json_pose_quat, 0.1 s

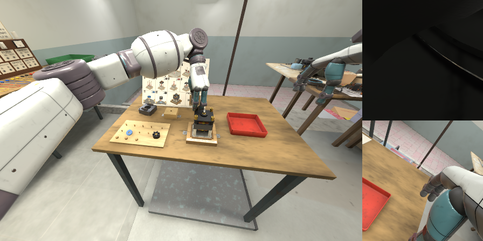R 727 -449 219, -1 0 -100, 100 -5 -1, 90, tips 22 3 153, 34 113 155, 9 113 154. L 734 -27 140, 0 -2 -100, 95 31 -1, 0, tips 22 -48 152, 34 -68 154, 8 -67 154. Base. Head 4 38. Camera 265 6 418, 79 6 -61, 7 -100 0
{"right": {"position": [0.727, -0.449, 0.219], "rotation": [0.002, -0.725, -0.688, 0.004], "gripper": 0.090, "thumb": [0.022, 0.003, 0.153], "index": [0.034, 0.113, 0.155], "middle": [0.009, 0.113, 0.154]}, "left": {"position": [0.734, -0.027, 0.140], "rotation": [0.005, 0.588, 0.809, -0.009], "gripper": 0.000, "thumb": [0.022, -0.048, 0.152], "index": [0.034, -0.068, 0.154], "middle": [0.008, -0.067, 0.154]}, "base": [0.000, 0.000, 0.000], "head": [0.075, 0.661]}

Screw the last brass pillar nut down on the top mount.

{"right": {"rotation": [0.003, -0.725, -0.688, 0.004], "index": [0.034, 0.114, 0.155]}, "left": {"position": [0.734, -0.028, 0.141], "rotation": [-0.003, 0.724, 0.690, 0.002], "thumb": [0.022, -0.054, 0.150], "index": [0.033, -0.064, 0.153], "middle": [0.009, -0.065, 0.152]}}
